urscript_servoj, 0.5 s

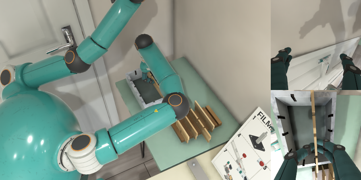R joints 120 49 -68 93 -92 98 -90, 559 -67 92, 13 -4 -99, 93 -33 13, 0, tips 0 -9 145, 12 8 146, -12 8 146. L joints 164 -19 93 43 38 113 -128, 529 102 440, 13 81 -57, -20 -54 -82, 126, tips 0 75 145, 12 -74 147, -12 -74 147. Torso joints 308. Base. Camera -13 -714 1047, 38 53 -76, 73 -67 -11
servoj([2.0965, 0.8568, -1.1821, 1.6315, -1.6114, 1.7042, -1.5651]) # right
rq_move(255) # right
set_thumb([0.000, -0.009, 0.145]) # right
set_index([0.012, 0.008, 0.146]) # right
set_middle([-0.012, 0.008, 0.146]) # right
servoj([2.8539, -0.3397, 1.6227, 0.7543, 0.6581, 1.9679, -2.2357]) # left
rq_move(0) # left
set_thumb([0.000, 0.075, 0.145]) # left
set_index([0.012, -0.074, 0.147]) # left
set_middle([-0.012, -0.074, 0.147]) # left
set_torso([0.308])
set_base([0.000, 0.000, 0.0000])

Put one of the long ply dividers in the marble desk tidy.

servoj([2.0766, 0.8612, -1.1828, 1.6491, -1.6192, 1.6845, -1.5559]) # right
set_thumb([0.000, 0.010, 0.134]) # right
set_index([0.012, -0.007, 0.139]) # right
set_middle([-0.012, -0.006, 0.139]) # right
servoj([2.8537, -0.3393, 1.6228, 0.7534, 0.6577, 1.9684, -2.2362]) # left
set_base([0.000, 0.000, -0.0001])
